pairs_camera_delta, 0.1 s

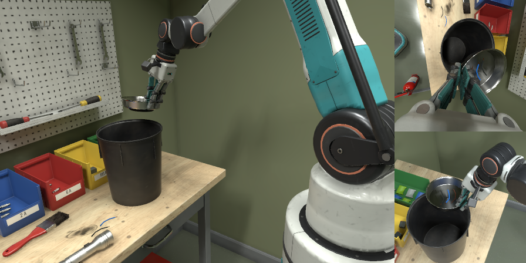R -156 -102 1077, -31 83 45, -62 -54 57, 7. Camera 658, -3 -93 -35

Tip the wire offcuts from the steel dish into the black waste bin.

position x=-31 y=+10 z=-30 rotation rx=-5.6 ry=-1.3 rz=+3.9 grip=-7
